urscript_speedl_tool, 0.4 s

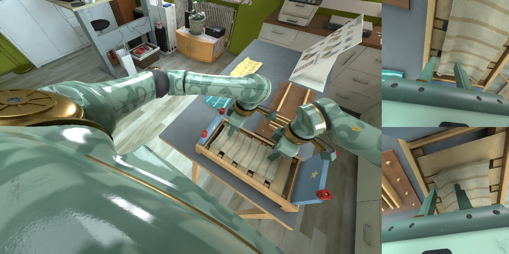R 304 464 198, 0 100 -1, -60 -1 -80, 40. L 173 463 296, -1 100 -1, -59 -1 -81, 40. Base. Head 37 56. Camera 545, 0 83 56, 100 0 0

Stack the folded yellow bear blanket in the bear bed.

speedl(in_tool([0.000, -0.015, -0.067, 0.00, 0.00, 0.00]), a=5) # right
rq_move(161) # right
speedl(in_tool([0.001, -0.015, -0.068, 0.00, 0.00, 0.00]), a=5) # left
rq_move(161) # left
set_base([0.000, 0.000, 0.000])
set_head([0.00, 0.00])
